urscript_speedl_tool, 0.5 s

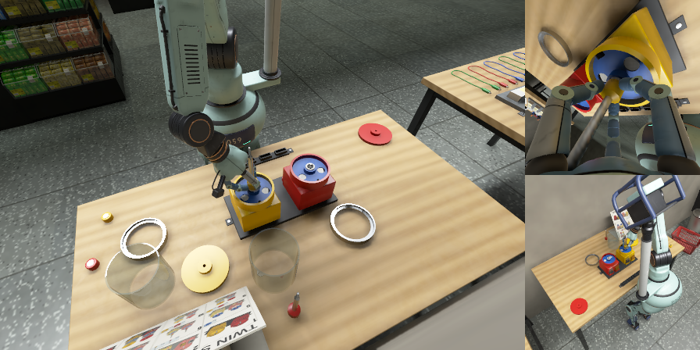R -49 560 456, 45 89 11, -64 23 73, 27, tips 0 -22 146, 21 7 145, -17 12 145. Base. Camera 718, -2 76 65, 100 3 0

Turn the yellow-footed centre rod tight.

speedl(in_tool([0.000, -0.001, 0.000, 0.00, 0.00, 0.00]), a=5)
rq_move(172)
set_thumb([0.000, -0.036, 0.007])
set_index([0.036, 0.018, 0.011])
set_middle([-0.038, 0.024, 0.011])
set_base([0.000, 0.000, 0.000])
